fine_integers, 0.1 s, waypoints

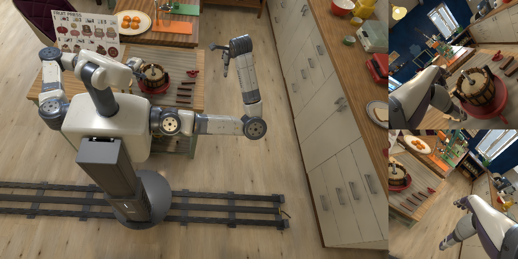R 375 -459 1286, 0 0 -100, 100 0 0, 96, tips 15 -12 123, 21 106 124, 4 106 125, -13 107 122, -28 104 102. L 514 -24 1072, 36 -10 -93, -91 21 -37, 72, tips 15 12 123, 16 -106 124, 6 -43 76, -10 -40 66, -22 -39 60. Base. Camera -428 -269 2023, 51 -6 -86, 2 -100 8
37503,-45899,128598,22201,22227,3,9600,1494,-1204,12306,2111,10565,12424,395,10633,12532,-1254,10669,12162,-2814,10436,10223,51408,-2416,107212,-17954,22596,-4546,7195,1485,1234,12288,1567,-10586,12366,596,-4338,7560,-997,-4029,6583,-2164,-3880,5969,0,0,0

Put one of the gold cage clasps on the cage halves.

37487,-45894,128592,22202,22230,5,9600,1492,-1200,12307,2112,10562,12425,393,10631,12533,-1256,10666,12164,-2815,10434,10224,51412,-2421,107214,-18140,22502,-4603,6424,1482,142,12487,1462,-10080,12568,611,-4380,7573,-1004,-4040,6539,-2143,-3872,5964,0,-1,-2
